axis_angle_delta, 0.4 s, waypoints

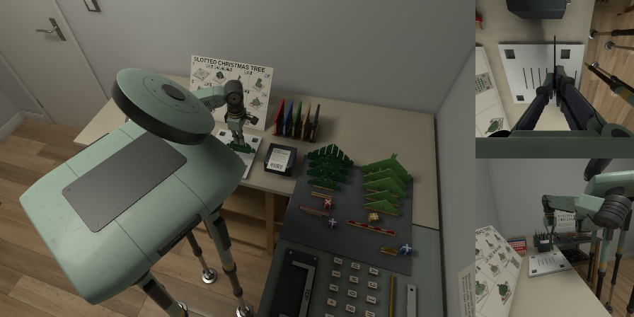R 466 127 155, 0 -1 -100, -91 -42 1, 2. Base. Camera -105 -533 1097, 41 49 -77, 70 -71 -9

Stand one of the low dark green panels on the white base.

position: -2.5 5.5 -4.3; rotation: 0.52 -0.06 -0.85 1.1; gripper: 0.0
base: 0.0 0.1 0.0
